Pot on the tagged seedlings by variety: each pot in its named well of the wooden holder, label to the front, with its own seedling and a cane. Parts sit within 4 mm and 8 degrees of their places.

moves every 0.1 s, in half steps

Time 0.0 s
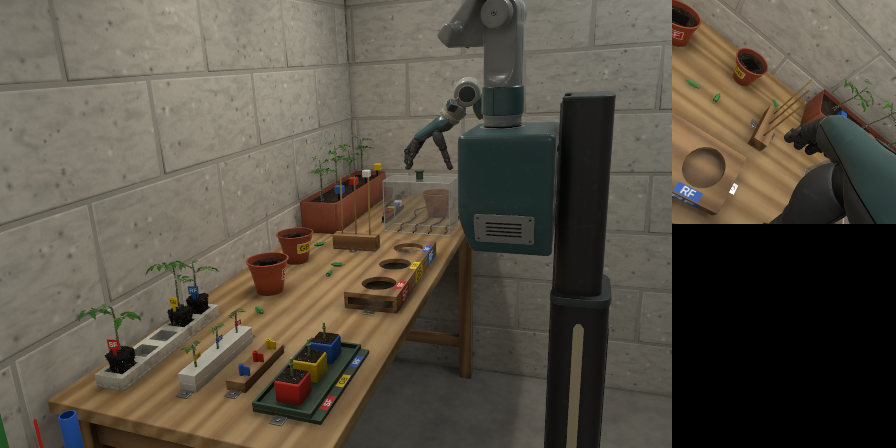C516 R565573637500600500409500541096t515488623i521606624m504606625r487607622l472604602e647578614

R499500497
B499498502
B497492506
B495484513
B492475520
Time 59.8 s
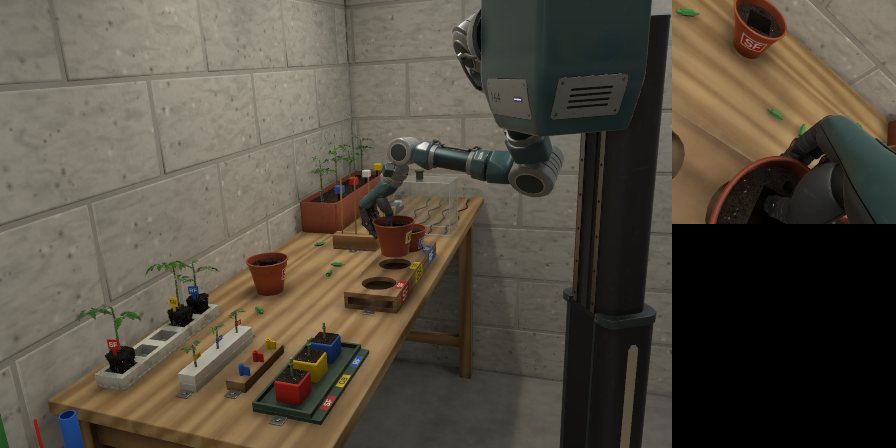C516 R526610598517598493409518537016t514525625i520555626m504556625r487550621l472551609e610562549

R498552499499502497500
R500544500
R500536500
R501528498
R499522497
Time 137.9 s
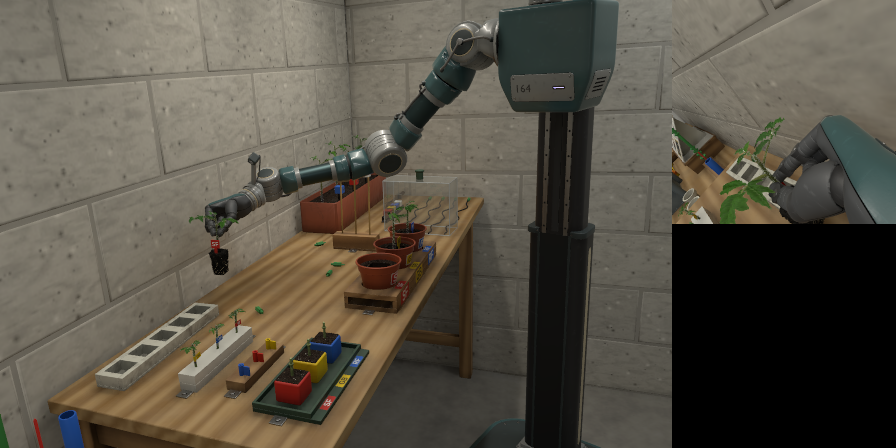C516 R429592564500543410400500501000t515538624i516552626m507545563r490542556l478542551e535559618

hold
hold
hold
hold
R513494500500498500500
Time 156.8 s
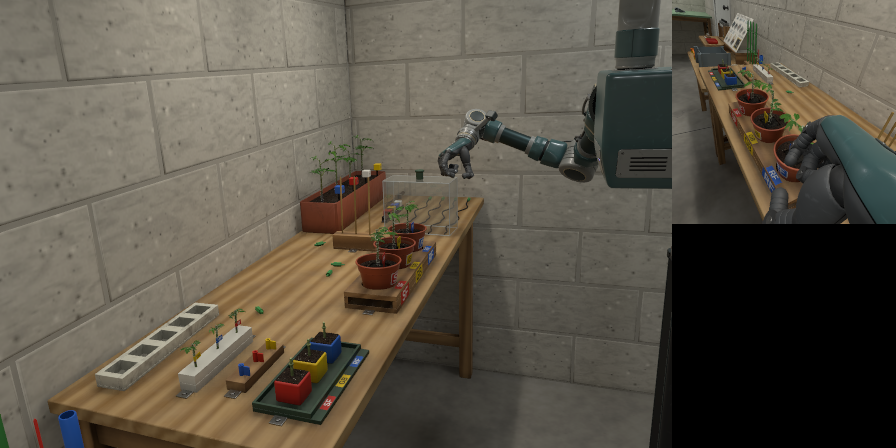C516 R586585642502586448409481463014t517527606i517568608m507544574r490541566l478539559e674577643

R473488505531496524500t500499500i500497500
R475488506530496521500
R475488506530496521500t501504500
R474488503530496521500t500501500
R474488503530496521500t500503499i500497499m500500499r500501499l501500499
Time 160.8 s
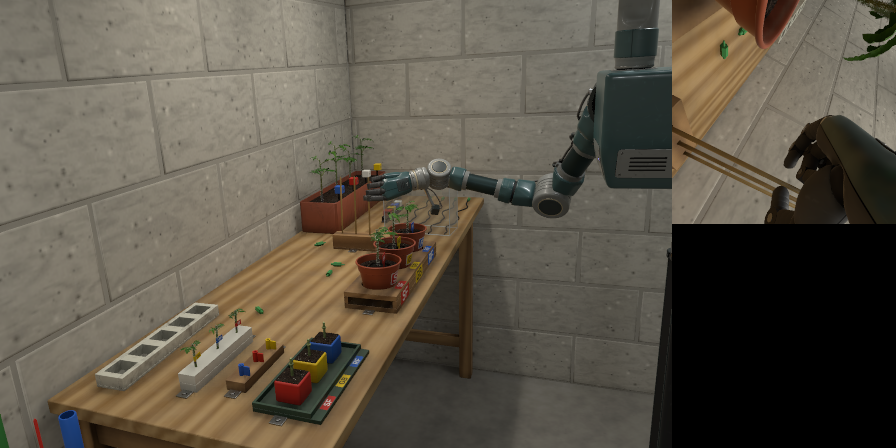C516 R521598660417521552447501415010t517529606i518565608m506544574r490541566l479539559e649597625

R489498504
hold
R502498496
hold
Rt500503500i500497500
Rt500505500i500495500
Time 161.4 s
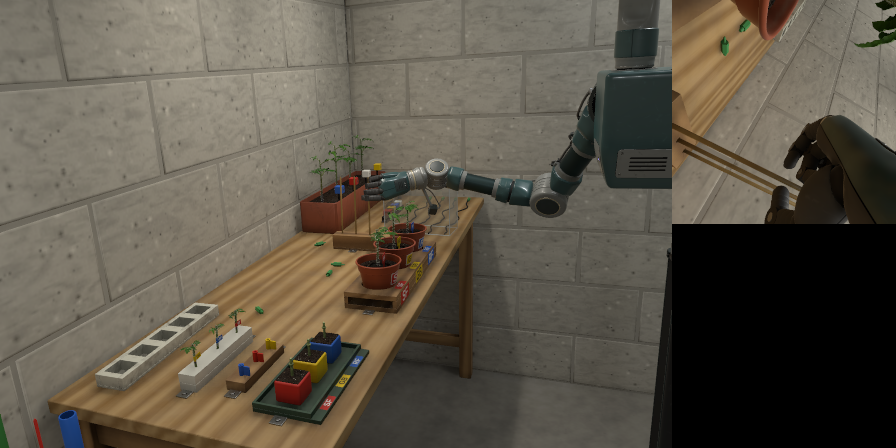C516 R520597660417521552447501415008t517530606i518563608m506544574r490541566l479539559e647596625

hold
Ri500495500
Rt500502500i500495500
Ri500495500
Rt500502500i500495500
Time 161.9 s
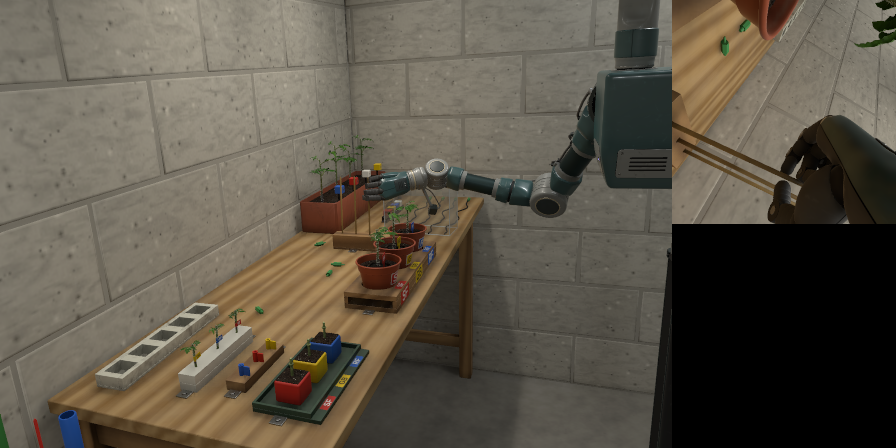C516 R520597660417521552447501415000t517535606i519556608m507544574r490541566l479539559e647596625

Rt500503500i500495500
Rt500503500i500496500
Rt500499500i500499500
Rt501501498i501498498m500500499r500500499
Rt501504497i501495496m500500497r500500497l500500498
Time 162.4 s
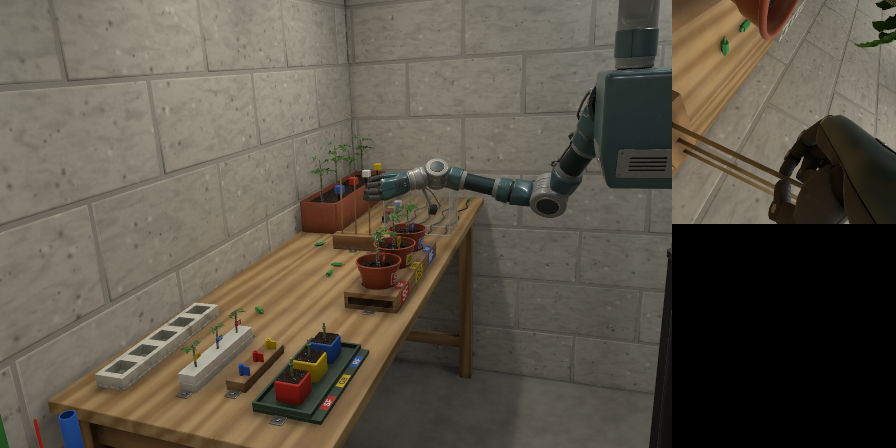C516 R520597660417521552447501415000t518536606i519553608m507544574r490540566l479539559e647596625

Ri501496497l501500497
Ri500496498m500500497r500500497
Rm500500497r500500497l501501497
Rm500500497r500500497
Rt500504499m500500497r500500497l500500498
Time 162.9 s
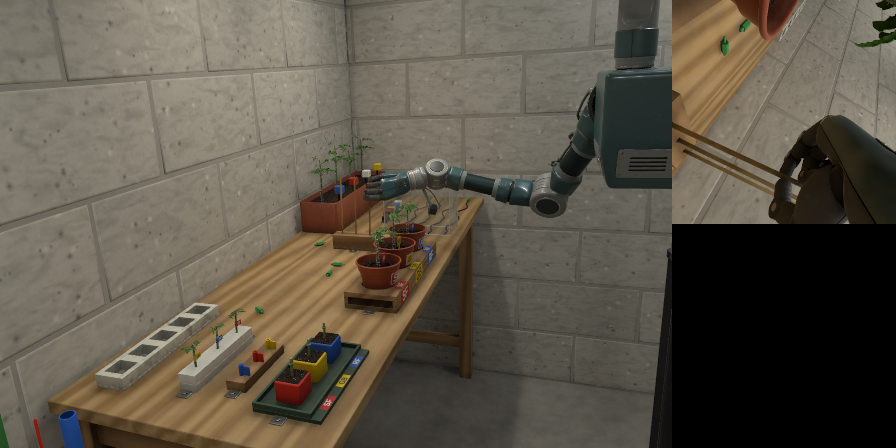C516 R520597660417521552447501415000t518537605i519552607m507544569r490540561l479540555e647596625

Rt500503499l500500499
Rt500501500i500499500m500500501r500500501
Rt500499500i500501500l500500501
Rt500498500i500501500
Rt500498500i500502499
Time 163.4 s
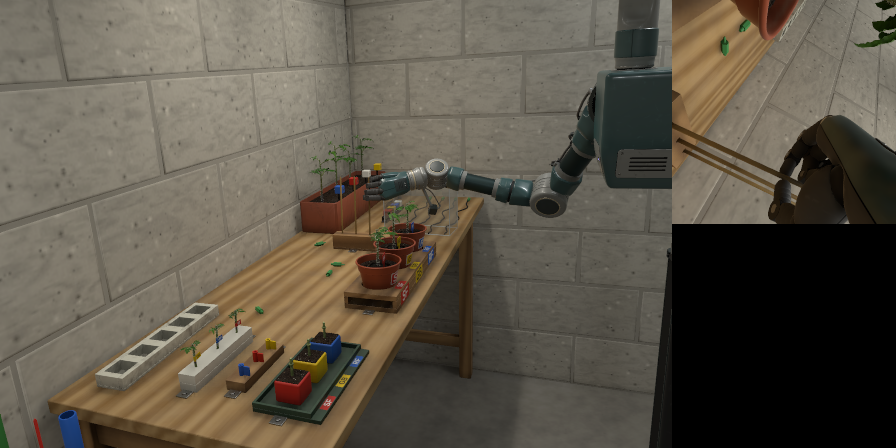C516 R520597660417521552447501415000t517535606i519553608m507544569r490540562l479540555e647596625

Rt500497501i499502500
Rt500494501i499507500m500500501r500500501l501500501
Rt500493501i499510500m500500502r500500502l500500502
Rt500496500l500500503
Rt500500499i499505500m499500502r500500502l500500502
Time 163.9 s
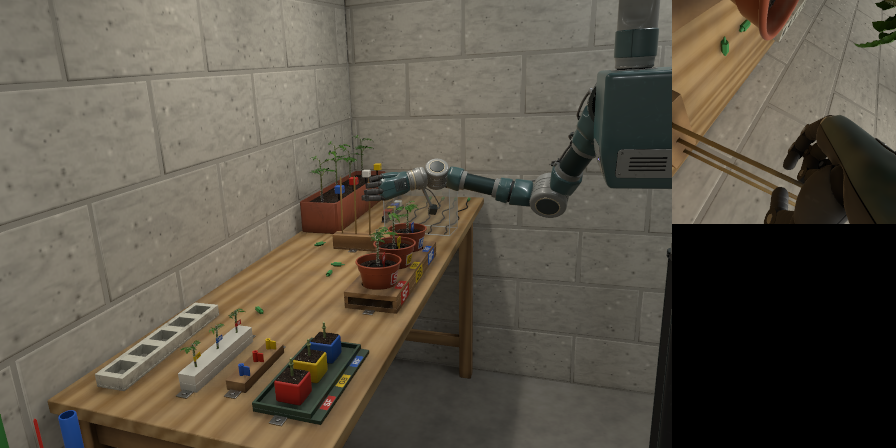C516 R520598660417521552447501415011t517528607i518564607m507544571r490540564l479539558e647596625

Rm499500503r500500502l500500502
Rt500501500r500500502
Rm500500502
R507498495
R514498489
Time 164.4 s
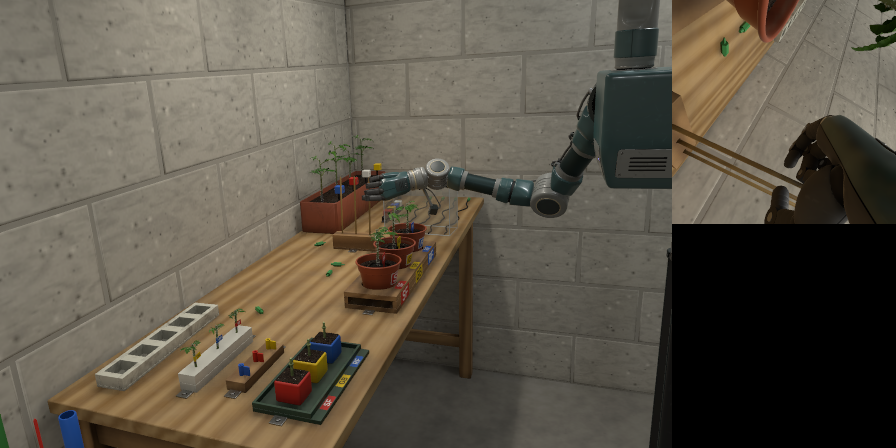C516 R521598659417521552447501415010t517529606i517565608m506543574r490540566l478539559e647597625

R524498483
R528498480500500500500
R524498483
R517498488
R509498491
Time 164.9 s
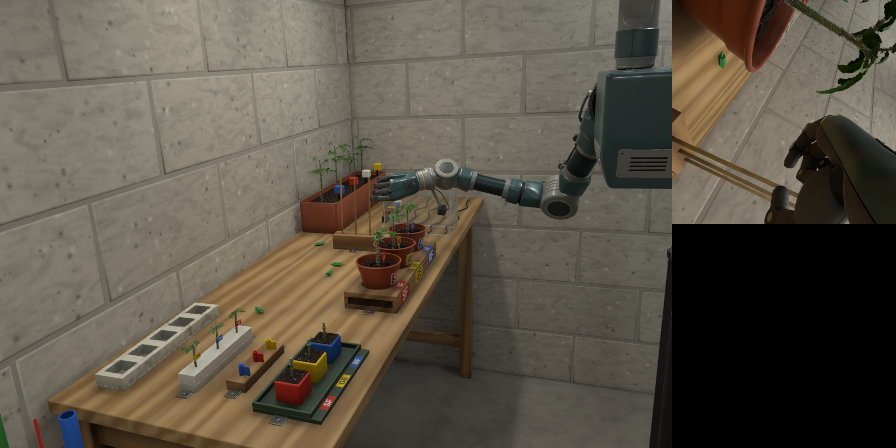C516 R526597656417521552447500415010t517529607i517565608m506543574r490540566l478539559e654598624

hold
hold
hold
R496500500
R489500504
R480498508
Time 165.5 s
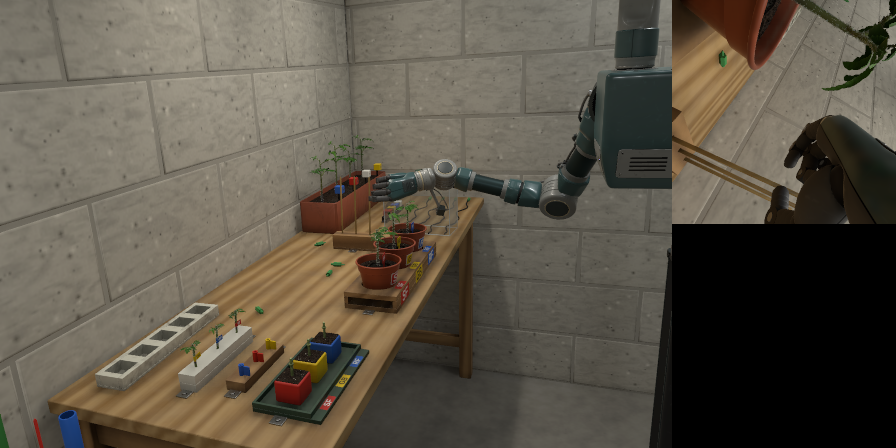C516 R525598657417521552447501415010t517529607i517565608m506543574r490540566l478539559e653598624

R474498512
R480498510
R486498506
hold
hold
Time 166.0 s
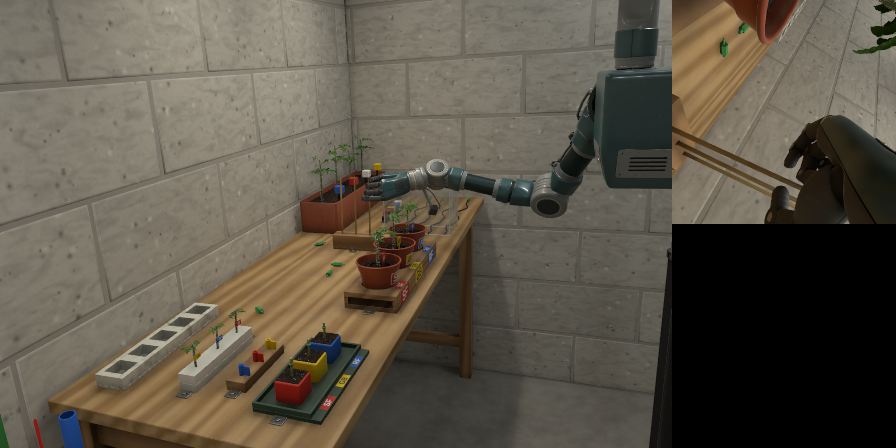C516 R520598659417521552447500415010t517529607i517565608m506543574r490540566l478539559e647597625

hold
R501498498t500505500i500495500
hold
Ri501495500
Ri501495500
Rt500501500i501495500
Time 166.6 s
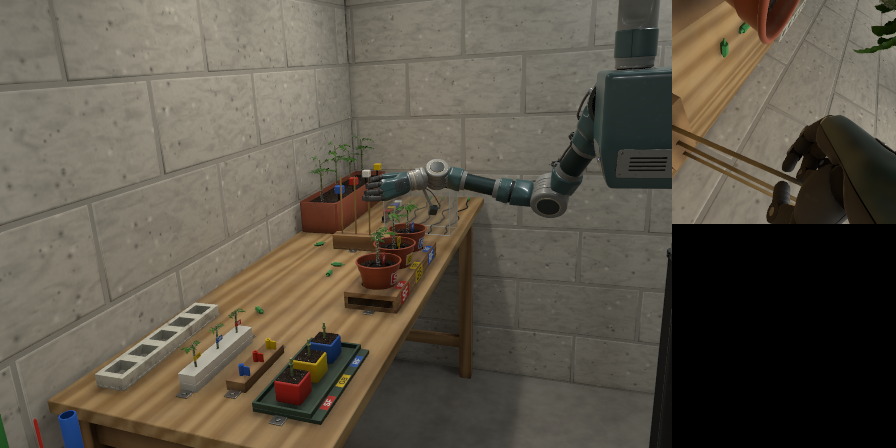C516 R520598659417521552447501415002t517534607i518559608m506543574r490540566l478539559e647597625

Rt500501500i500495500
Rt500503500i500495500
Rt500503500i500495500
Rt500503500
Rt500499499i500499499
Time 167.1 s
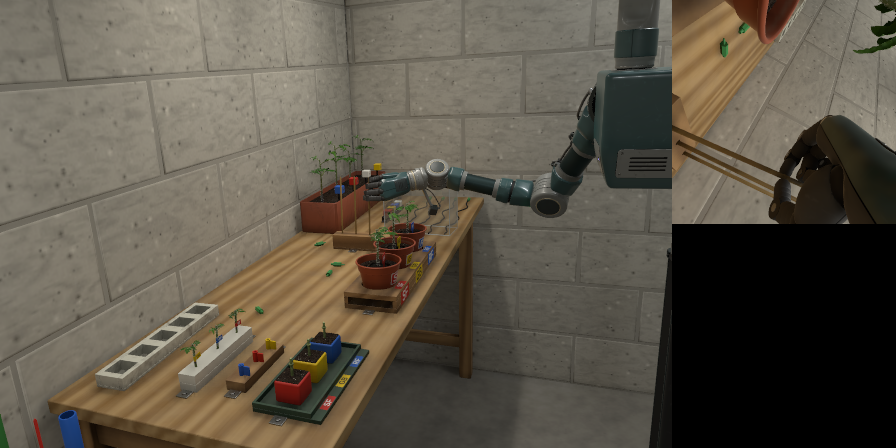C516 R520598659417521552447500415000t517536607i519553609m506543574r490540566l478539559e647597625

Rt501502498i501497498m500500499r500500499
Rt501504497i501496497m500500497r500500497l501500497
hold
Rt500504498i500495498m500500497r500500497
Rm500500497r500500497l501500498
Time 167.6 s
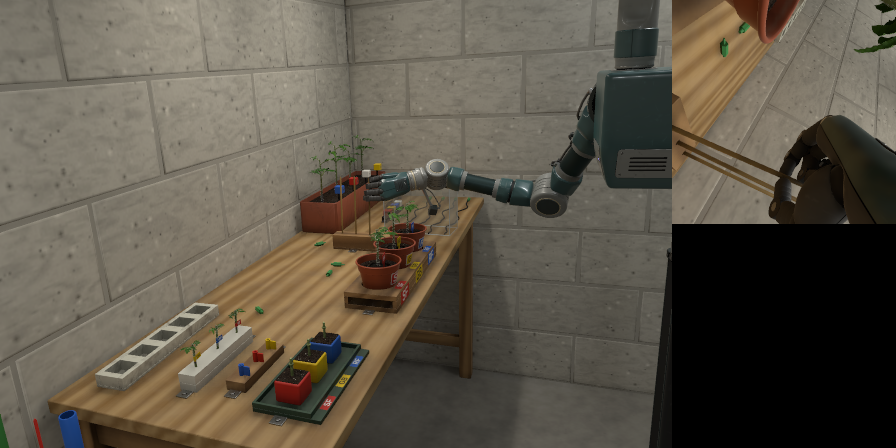C516 R520598659417521552447500415000t518537606i519552608m506544571r490540563l479539556e647597625

Ri501496498m500500497l500500498
Rt501504498m500500497r500500497l500500498
Rt500502499i500498499m500500499r500500499
Rt499500500i499500500m500500502r500500501l500500501
Rt500499500i500501500
Rt500498500i500501500
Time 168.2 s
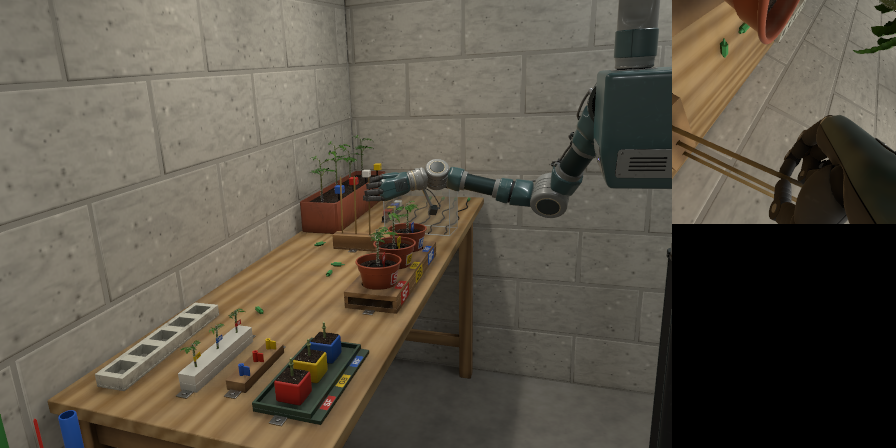C516 R520598659417521552447500415000t517536606i519553608m506543570r491540561l479540555e647597625

Rt501497500i500502499r500500501
Rt500497501i499503500
Rt500492500i499511500m500500502r500500502l500500502
Rt500494500i499510500
Rt500497500m500500502r499500503
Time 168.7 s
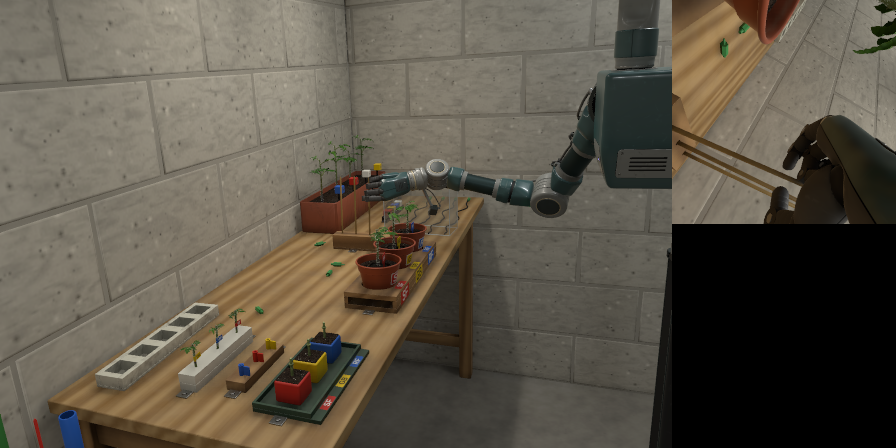C516 R520598659417521552447500415011t518528606i518564608m506543572r491540563l478540557e647597625

Rt500501500m500500503l500500502
Rt500501500r500500502
hold
R504498495l501500501
R511498492500498500500
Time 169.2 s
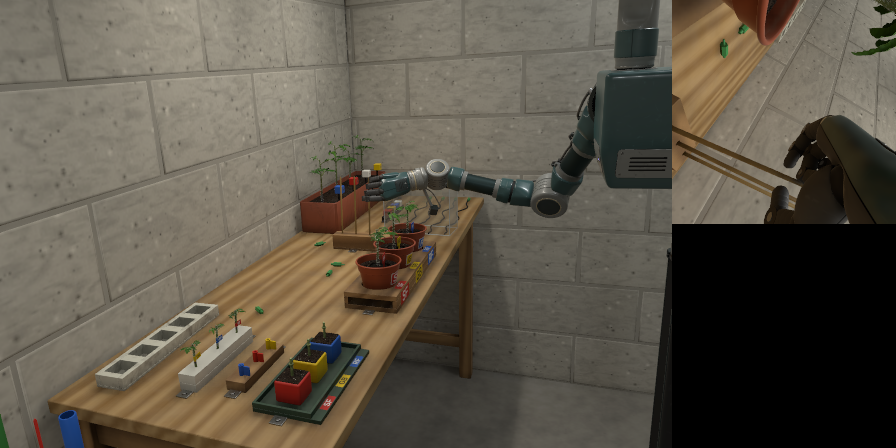C516 R521598659417521552447500415010t518529606i518565608m506543574r490540565l479539559e647597625

R520498486r500500501
R528496480
R528496480
R520496486
R512498490
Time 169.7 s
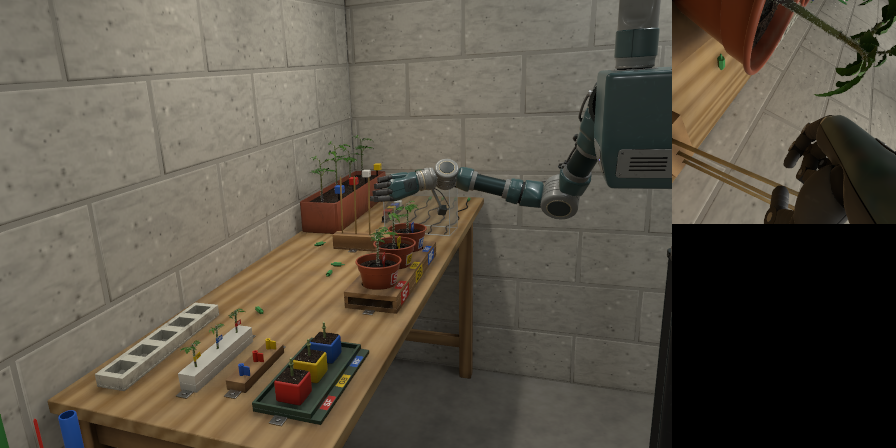C516 R526597656417521551447500415010t518529606i518565608m506543574r490540566l479539559e654598625

R505498494
hold
hold
R494500499503500499500
R486500502
R477498506
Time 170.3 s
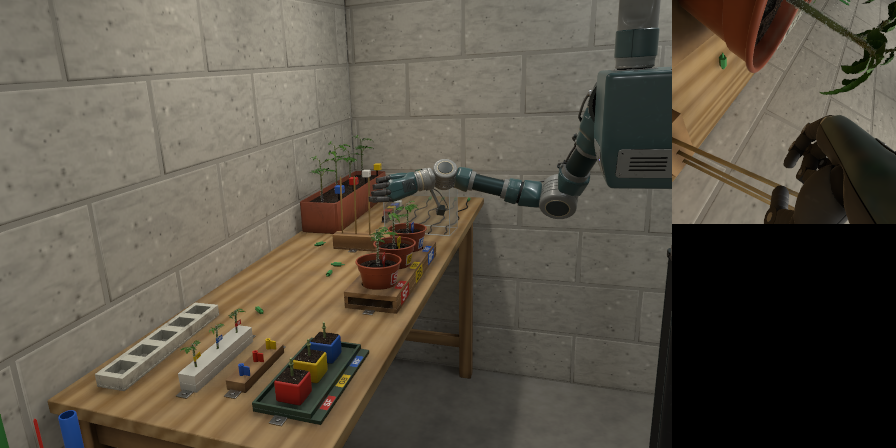C516 R525598656417521552448502415010t518529606i518565608m506543574r490540566l479539559e653598625

R472498511
R477498511
R485498508
hold
hold
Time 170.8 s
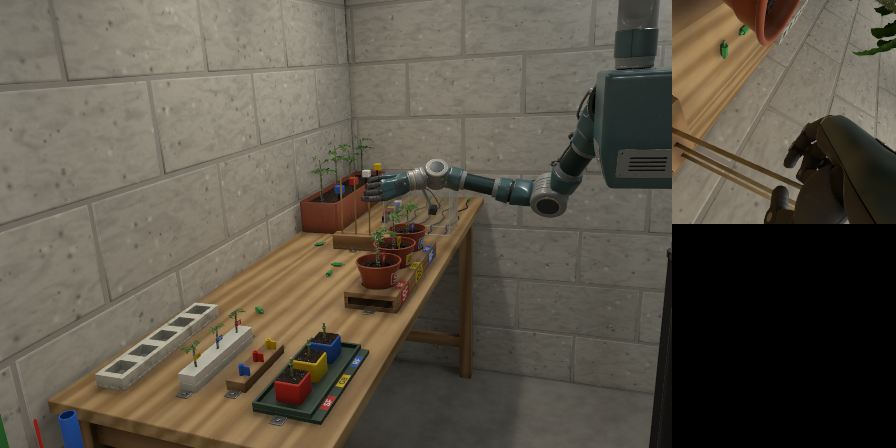C516 R520598659417521551448501415010t518529606i518565608m506543574r490540566l479539559e647596625

R502498496
hold
Rt500503500i500497500
Rt500505500i500495500
hold
Ri501495500
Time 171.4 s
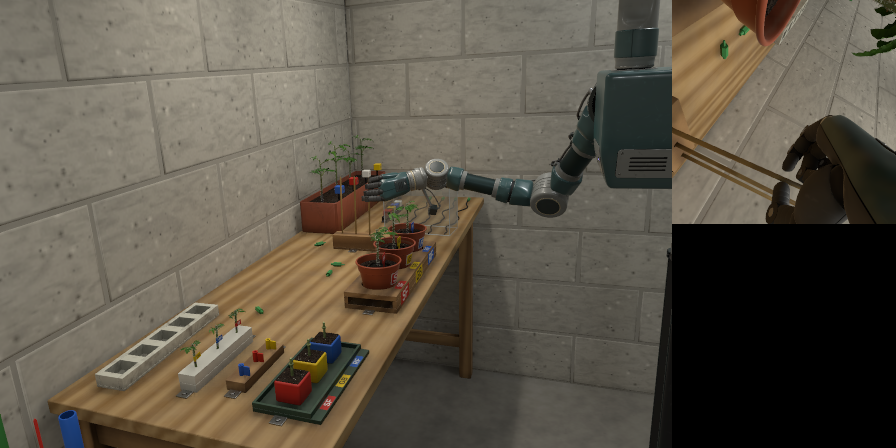C516 R520598659417521552448502415004t518533606i518561608m506543574r490540566l479539559e647596625

Ri501495500
Rt500502500i501495500
Rt500503500i500495500
Rt500498500i500495500
Rt500500499i500499499
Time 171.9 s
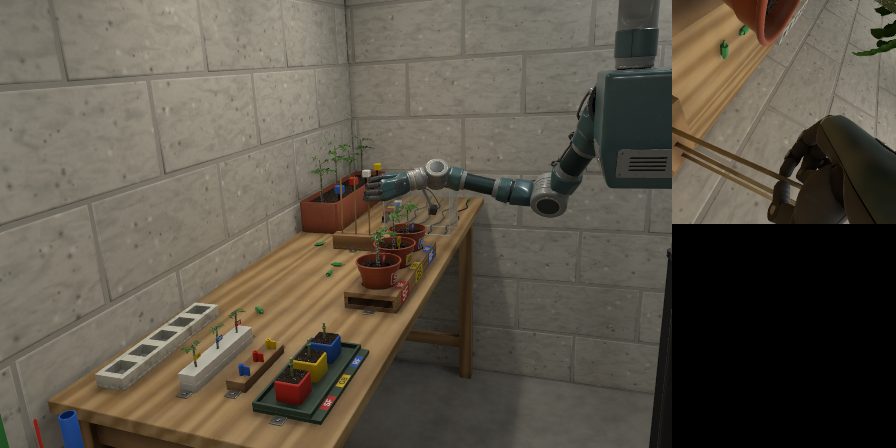C516 R520598659417521552448501415000t518534607i519553608m506543574r490540566l479539559e647596625

Rt500502498i500498498m500500498r500501498l500500499
Rt501506497i501496497m500500497r500500497l500500497
R501498498m500500497
Rm500500497r500500497l501500497
Rt500504499m500500497r500500497
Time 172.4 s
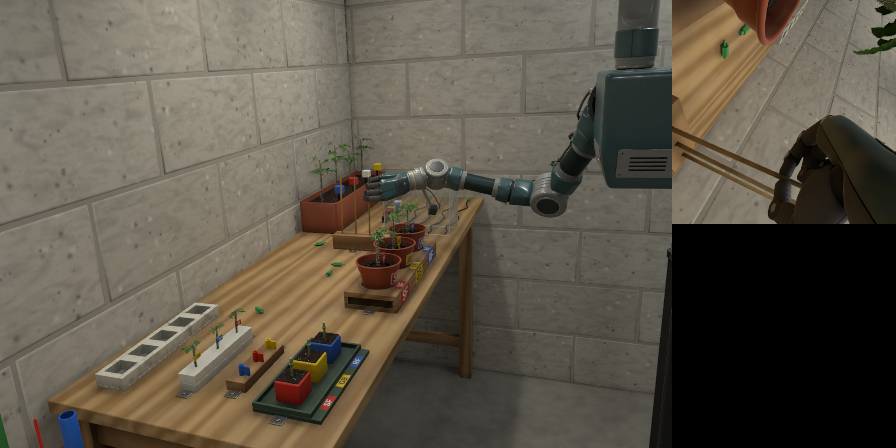C516 R520598659417521551448502415000t518536605i519552606m507544570r491540562l479540556e647596625

Rm500500497r500500497l500500498
Rm500500497r500500497l500500498
Rt500505498m500500497l500500498
R502496496m500500497r500501497l500501498
R500488500
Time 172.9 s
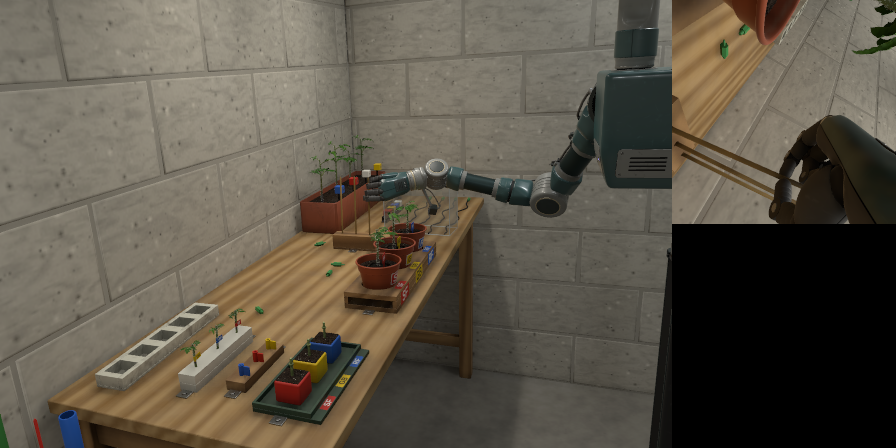C516 R520598659417521551448501415000t517536606i519552607m507544565r491540558l479540553e647596625

R498476504m500501497r499501498l500501498
R496458507
R498444508
R498440499i501496499r500502499l500501499
R500442482
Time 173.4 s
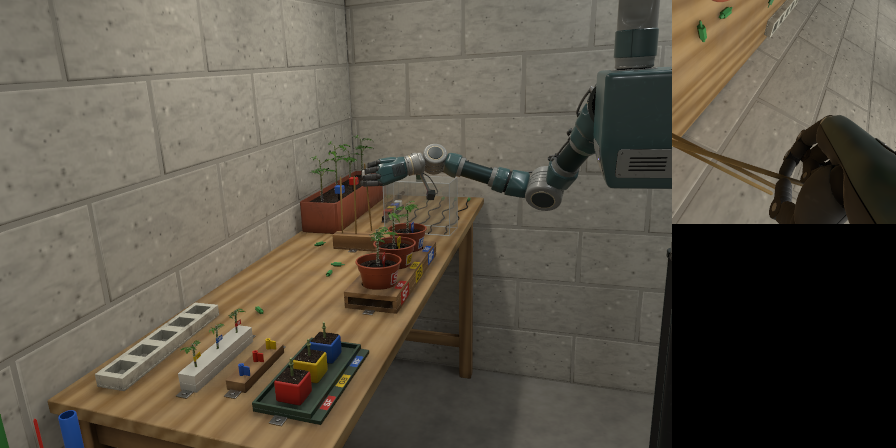C516 R519585660417521552447502415000t517537606i520552607m507545563r490542556l478541551e645592629

R500454455
R497462429e494512486
R495464411e486520473
R494460399e482522469
R496460395e476522464
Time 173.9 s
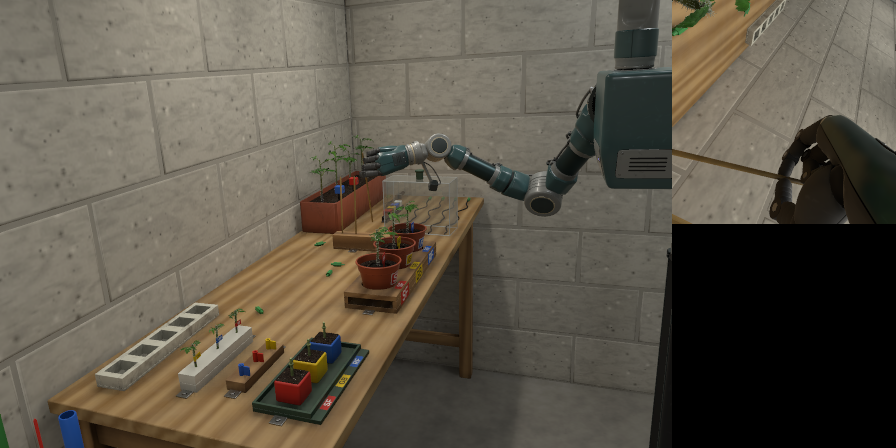C516 R517574639417521552447502415000t517537606i520552608m507545563r490543556l478542551e643595625

R495462397e468522456
R493466396e465522449
R494470395e464522447
R495478393t502504499e465522440
R496484391e467520435
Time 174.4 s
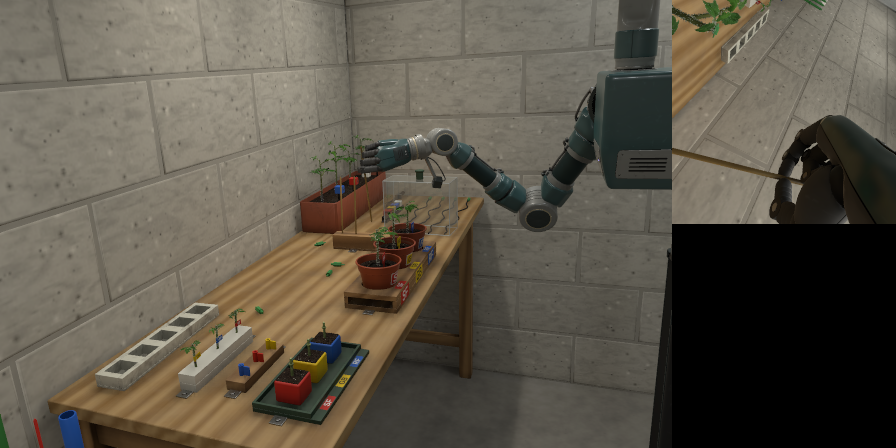C516 R515567611417520552447501415000t517537606i520552608m507545563r490543556l478542551e634602611

R494490390498500499500e473512447
R494496390e479502474
R494502390e481496493
R494508390e479492497
R494510395500498500500e475488497
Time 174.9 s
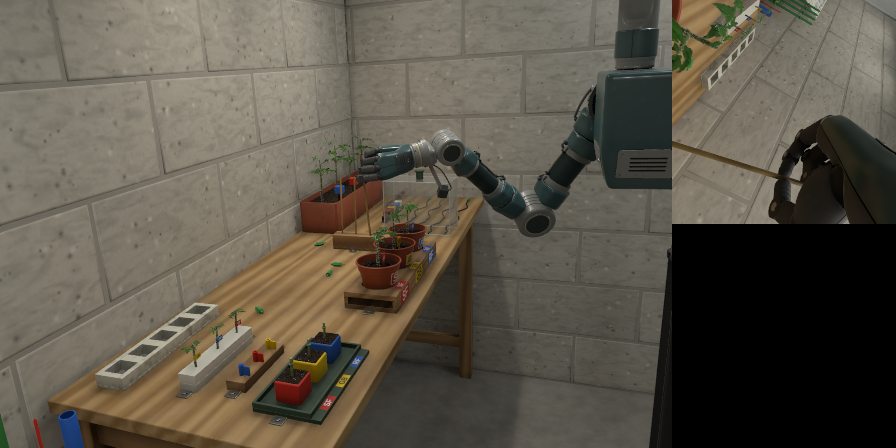C516 R514567582417521552447501415000t518537606i520552608m507545563r490543556l478542551e627602602

R495510402e471486499
R497514420e478488500
R499518444e487492500
R500522469e497496505
R500522487e504498511
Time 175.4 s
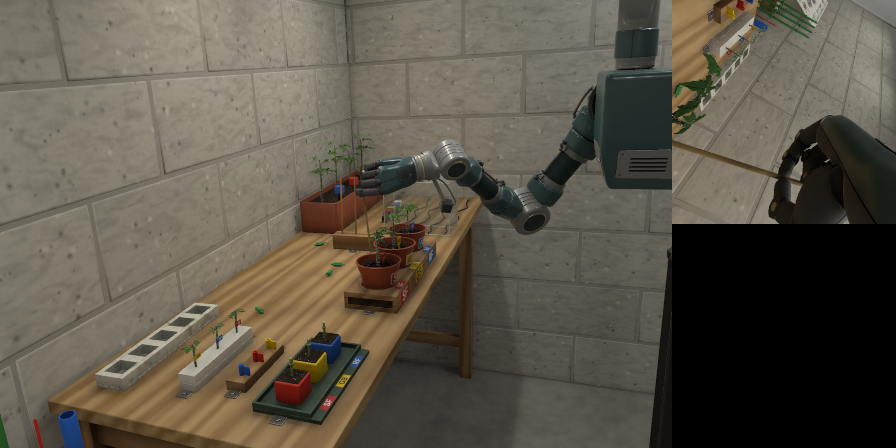C516 R513572567417520552447501415000t518537606i520552608m507545563r490543556l478542551e623600602

R502514496e504498511
hold
hold
hold
R499502502491500505500
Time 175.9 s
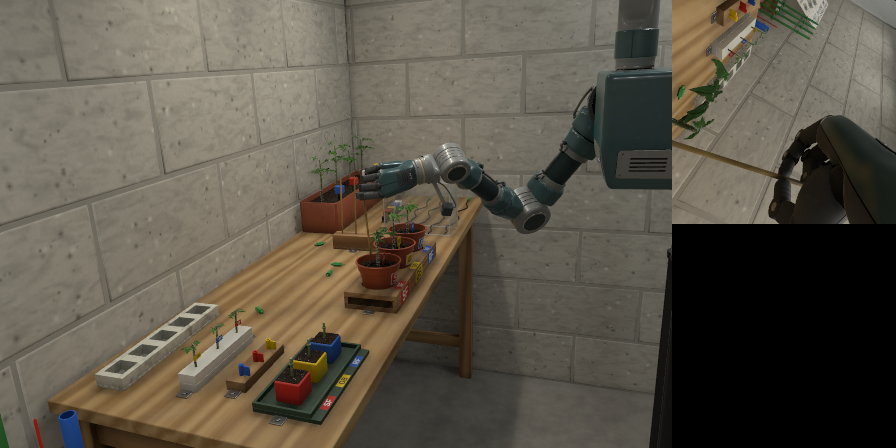C516 R513573567417521552447500415000t518537606i520552608m507545563r490543556l478542551e623600603

R499506506483500507500
R498508508480500508500
R499506506482500509500
R501504503490500506500
R501500498496500503500i500496497
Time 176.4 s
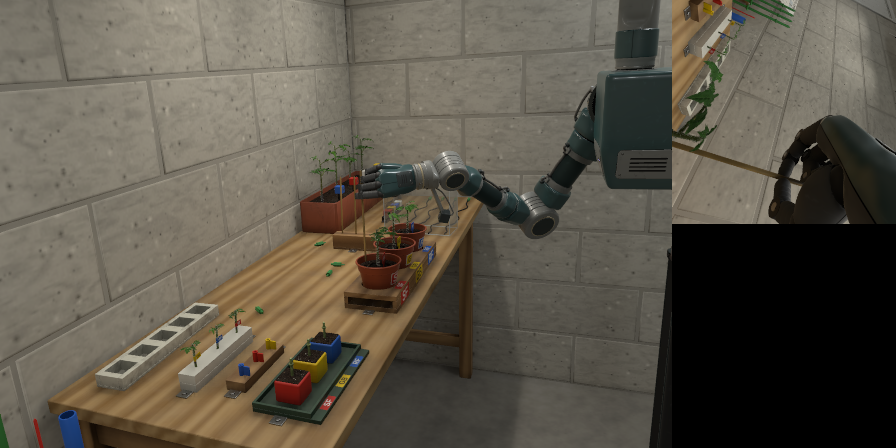C516 R512575569415522548448485416000t518537606i520552608m507545563r490543556l478542551e628603602

R501500498
hold
hold
hold
R502500496504500497500
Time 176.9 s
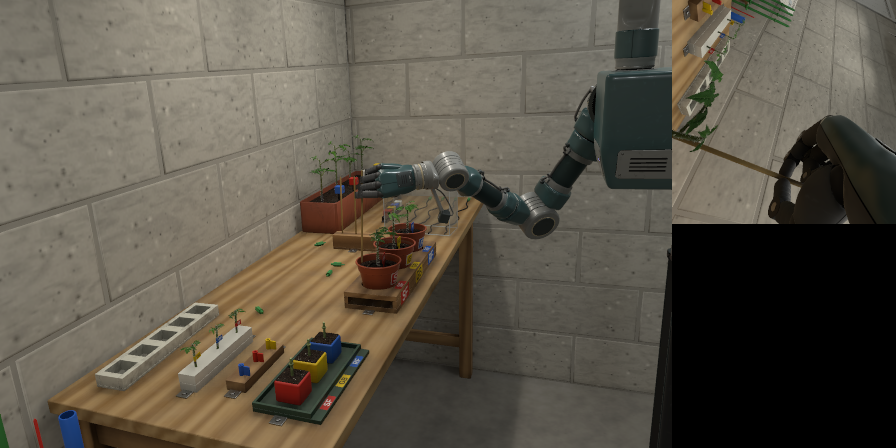C516 R512575569416523549448485416000t518536606i519552607m507545563r490543556l478542551e628603602

R500500496506500496500
R500500496507500495500
R500500496507500495500
hold
R502500496
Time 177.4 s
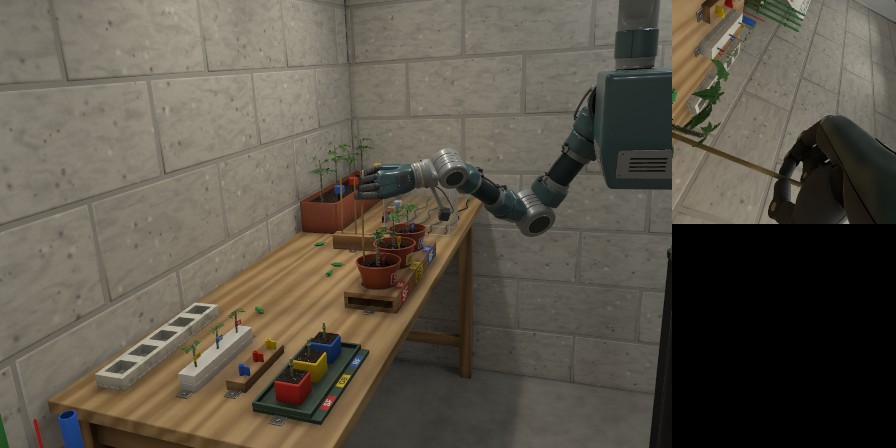C516 R512575568416523550447491416000t518536606i519552607m507545563r490543556l478542551e626602603

hold
hold
R502504496501500498500
R501510498504500497500
R501516498504500497500
R501520498
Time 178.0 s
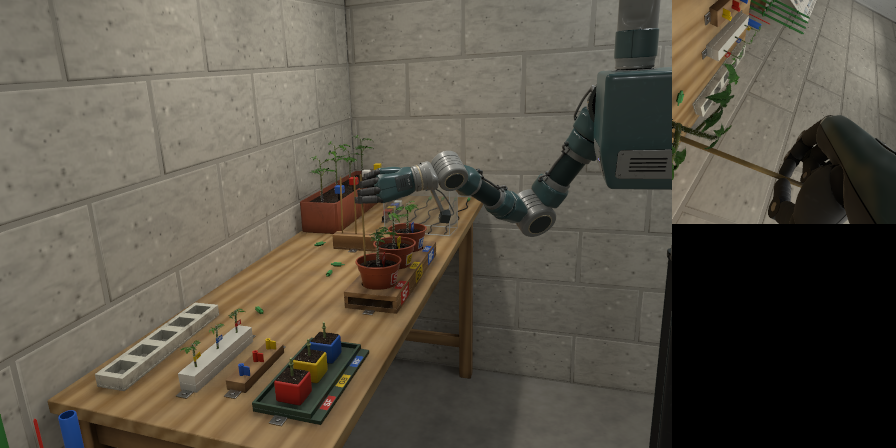C516 R512578568417524550447493415000t518536606i519552607m507545563r490543556l478542551e627602603

R502520496
R502514496
hold
R501504498
hold
hold
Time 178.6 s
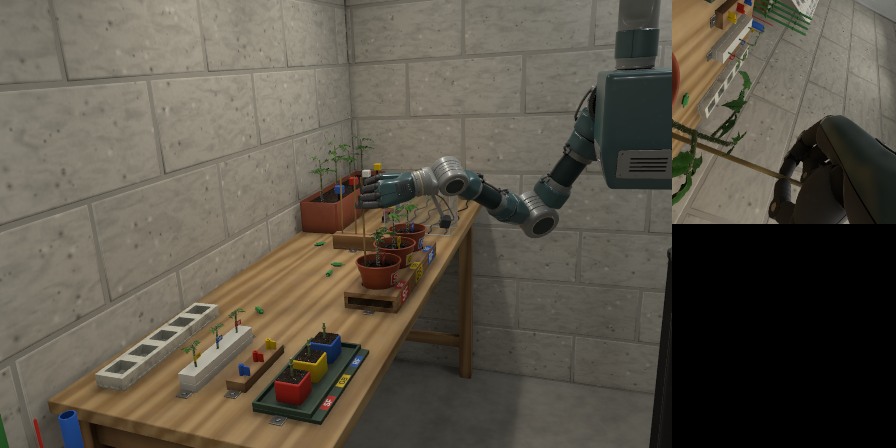C516 R512580568417524550447493415000t518536606i519552607m507545563r490543556l478542551e628603602

Rt501503499i501497499
Rt500501500i500499500
Rt500499500i500501500
Rt500499500
Rt501498499i500502499
Rt500497500i499502500
Rt500494500i499507500m500500502r500499501l500499501
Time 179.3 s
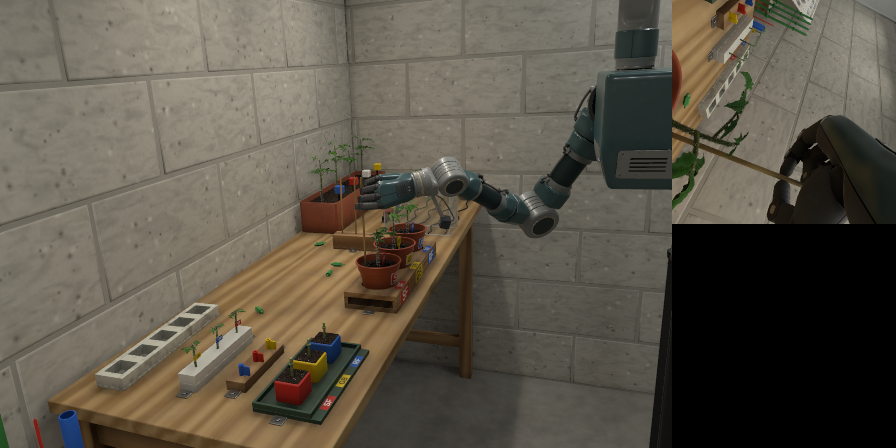C516 R512581568417524550447493415001t518534606i519554607m507545563r490543556l478542551e628603603

Rt500493500i499510500m500499506r500497503l501497503
Rt500496500r500498506l500499504
Rt500499500m500500506l500499503
R502498496m500500506r500500503l500500505
R511496492r500500502l501499504
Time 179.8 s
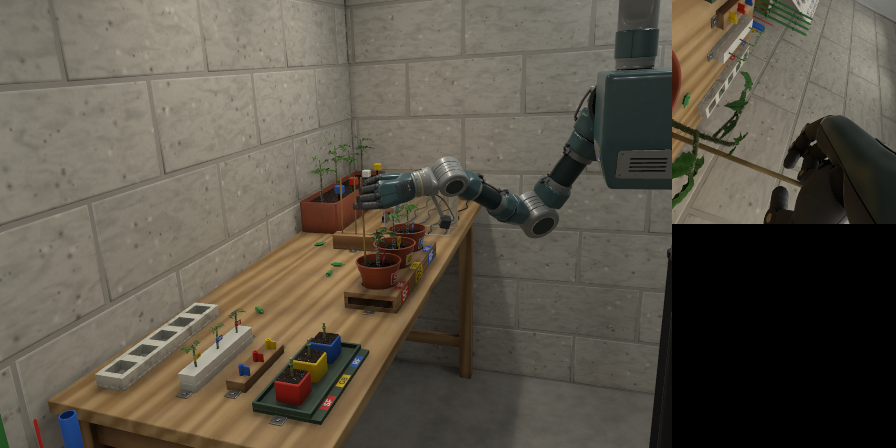C516 R512581568417524550447493415010t518528606i518564607m507544571r490540562l478539556e628603602

R520496487r500500502l501500504
R533496487r500500502
R541494493r500500502l500500501
R538492518r500500502
R530494548
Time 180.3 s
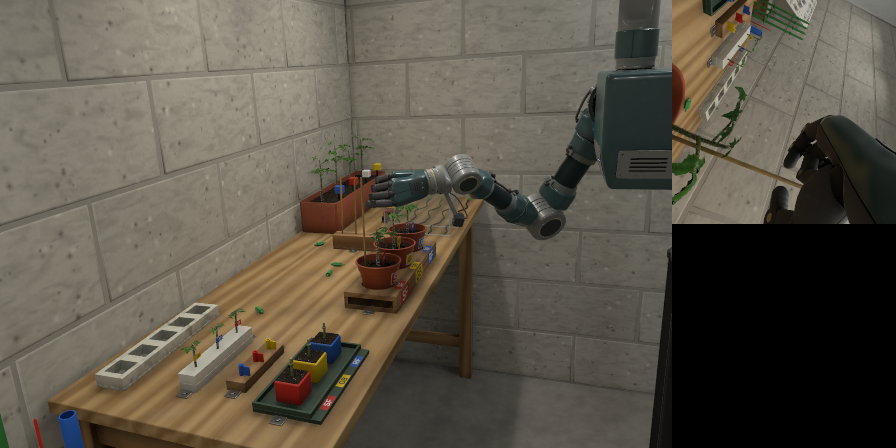C516 R520579568417524550447493415010t518529606i518564607m507544574r490540565l479539559e634605604

R526492575
R527492591503500499500
R528490598
R527490600504500500500
R524492601
